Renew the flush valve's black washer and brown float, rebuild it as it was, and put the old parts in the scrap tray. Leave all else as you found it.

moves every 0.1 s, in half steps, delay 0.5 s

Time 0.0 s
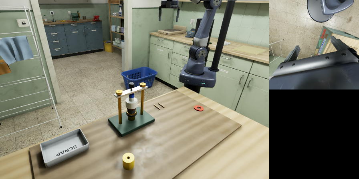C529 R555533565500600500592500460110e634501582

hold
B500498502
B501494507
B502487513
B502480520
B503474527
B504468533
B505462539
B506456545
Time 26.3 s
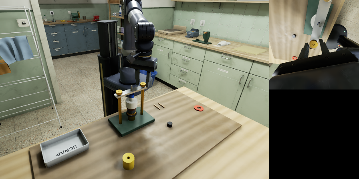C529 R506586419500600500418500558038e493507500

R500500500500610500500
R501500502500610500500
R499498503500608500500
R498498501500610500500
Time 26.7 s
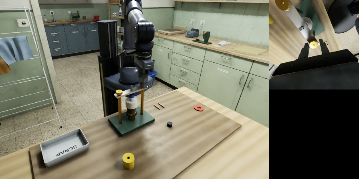C529 R506586419500600500488500599038e493507500

R500500500500610500500
R500500500500610500500
R500500500500610500500
R498498501500610500500
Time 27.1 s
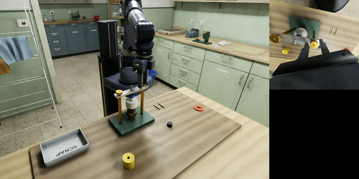C529 R506586419500600500565500576038e493507500

R499498503500610500500
R501498502500612500500
R500500500500610500500
R500500500500612500500
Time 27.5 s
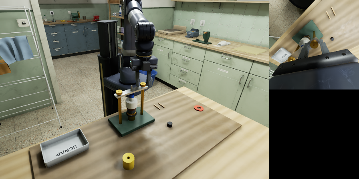C529 R506586418500600500600500503038e493508500

R498500501500610500500
R498498501498608501500
R498498501498610501500
R501498502500612500500
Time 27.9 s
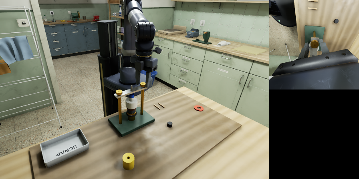C529 R506586418500600500569500428038e493508500

R501500502499610498500
R500500500500612500500
R498500501500610500500
R500500500500602500500
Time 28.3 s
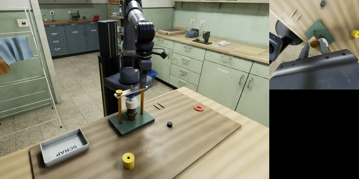C529 R506586418500600500493500400038e493508500

R501498502498564501500
hold
R498498501500504500500
R498500501500500500479
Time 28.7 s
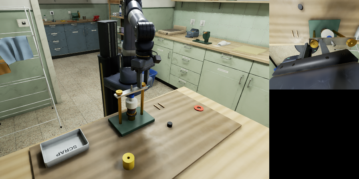C529 R506586418500600500422500438038e493508500

hold
hold
hold
hold
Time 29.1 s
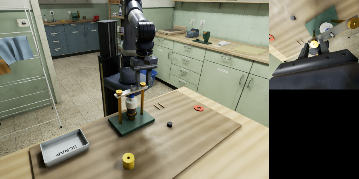C529 R506586419500600500407500463038e493507500

hold
hold
hold
R498498501500454500500
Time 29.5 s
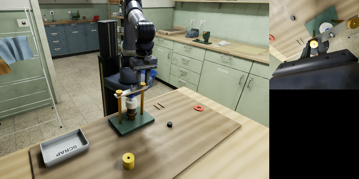C529 R506586419500600500407500463027e493507500

R498498501500408500500
R498498501502392499500
R498498501502392499500
R499498503500390500500
R499498503500390500500
R499498503502390499500
R499498503500390500500
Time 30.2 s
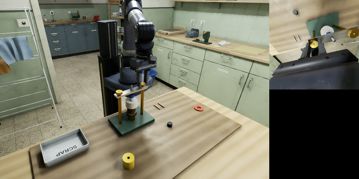C529 R506586418500600499432500427027e493507500

R499498503501388502500
R499498503501390502500
R500498504501390502500
R500498504503392501500
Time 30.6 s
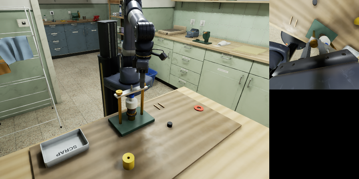C529 R506586418500600499508499400027e493507500

R500498504503390501500
R500498504501388502500
R500498504501390502500
R500498504501392502500
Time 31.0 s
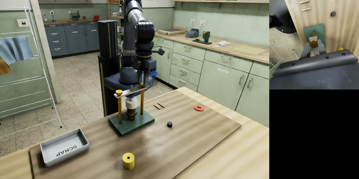C529 R506586418500600499579499438027e493507500

R499498505501390502500
R499498505501388502500
R499498505501392502500
R499498505501392502500
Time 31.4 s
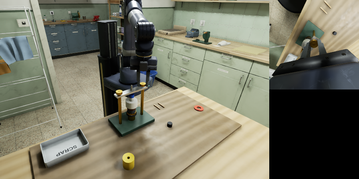C529 R506586418501600499599500517027e493508500

R499498505501390502500
R499498505501390502500
R498498504499390503500
R498498504500392500500
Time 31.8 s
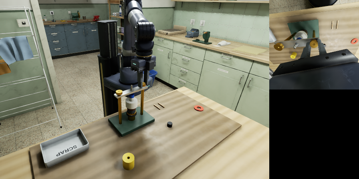C529 R506586418501600500555500584027e493508500

R498498504500390500500
R498498504500390500500
R498498504500392500500
R498498504500398500500
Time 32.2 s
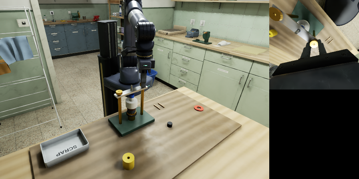C529 R506586418500600500475500597027e493508500

R498498504500432500500
R499498503500478500511
R499498503500538500500
R498498501500586500500
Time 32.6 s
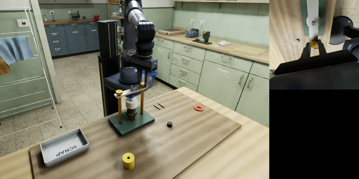C529 R506586419500600500412500547027e493507500

R498500501500608500500
R500500500500610500500
R500500500500610500500
R500500500500610500500
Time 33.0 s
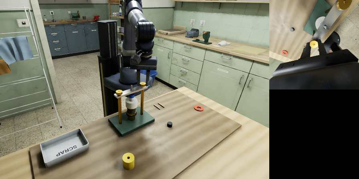C529 R506586419500600500401500513033e493507500

R500498500500610500500
R500498500500610500500
R498500501500610500500
R498500501500610500500
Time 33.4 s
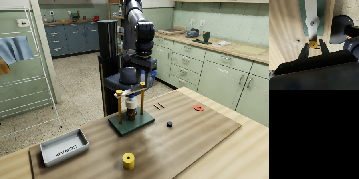C529 R506586419500600500440500580038e493507500

R498498501500612500500
R500498500500610500500
R500500500500608500500
R501500502500610500500
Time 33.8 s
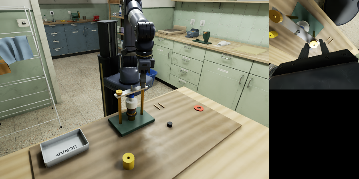C529 R506586419500600500519500598038e493508500

R499498503500610500500
R498498501500612500500
R500500500500610500500
R500500500500610500500
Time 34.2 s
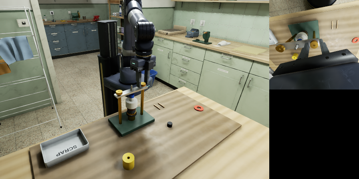C529 R506586418500600500586500552038e493508500

R500498500500610500500
R498498501500610500500
R499500503500610500500
R499500503500610500500
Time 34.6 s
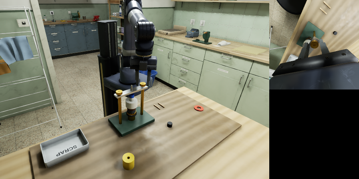C529 R506586419500600500596500471038e493508500

R500498500498610501500
R500498500498610501500
R501500502500612500500
R498500501500610500500
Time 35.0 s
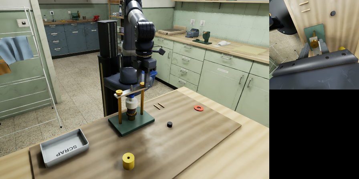C529 R506586418500600500544500410038e493508500

R498500501500610500500
R500498500500602500500
R500498500500564500500
R500500500500524500500
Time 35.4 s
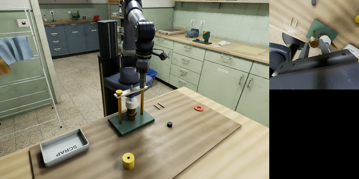C529 R506586419500600500463500407038e493507500

R499500503
R499500503500500500479
hold
R500498500
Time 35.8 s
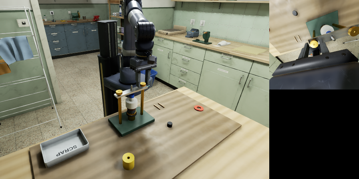C529 R506586418500600500409500458038e493508500

hold
hold
hold
hold
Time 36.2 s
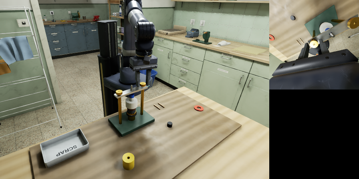C529 R506586419500600500407500463033e493508500

hold
R500498500500454500500
R498498501500408500500
R498498501499390498500
R498498501500388500500
R499498503500390500500
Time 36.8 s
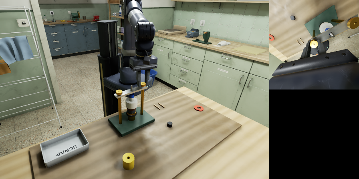C529 R506586419500600500407500463026e493508500

R501498502500390500500
R501498502500390500500
R501498502500390500500
R501498502500392500500
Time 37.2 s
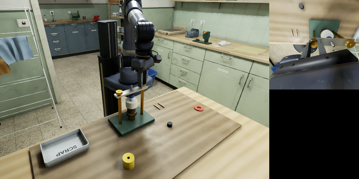C529 R506586418500600500458500409026e493508500

R502498503502388499500
R500498504502390499500
R500498504500388500500
R500498504500390500500
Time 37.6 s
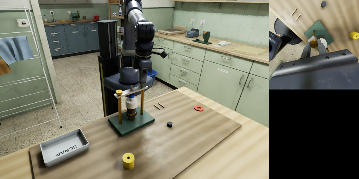C529 R506586418500600500537500407026e493508500

R500498504503390501500
R500498504503390501500
R500498504500390500500
R499498505500390500500
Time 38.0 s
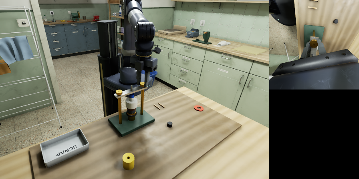C529 R506586418500600499594500465026e493508500

R499498505501390502500
R499498505501390502500
R499498505501390502500
R499498505500392500500
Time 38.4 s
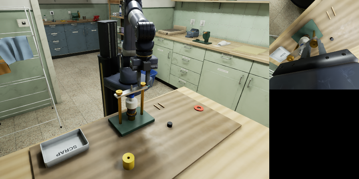C529 R506586418500600499589500546026e493508500

R499498505500392500500
R499498505501392502500
R498498504501388502500
R498498504500388500500
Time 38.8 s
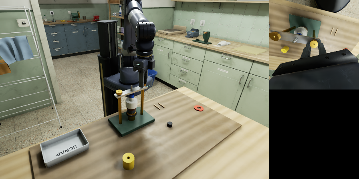C529 R506586418500600499526500597026e493508500

R498498504500390500500
R498498504501390502500
R498498504500396500500
R498498504500432500500
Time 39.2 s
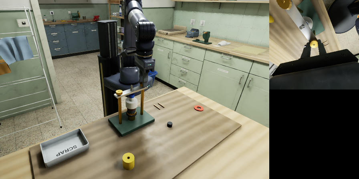C529 R506586418500600500447500585026e493507500

R499498503501480502512
R498498501500536500500
R498498501500586500500
R498500501500608500500
